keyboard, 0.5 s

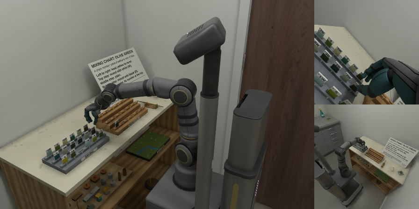R -324 619 1027, -11 99 7, -85 -13 51, 17, tips 13 25 104, 18 54 105, 4 54 105. Base. Camera 1535, -1 46 89, 100 3 0

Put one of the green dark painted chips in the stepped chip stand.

> a40 f21 s34 l1 x1
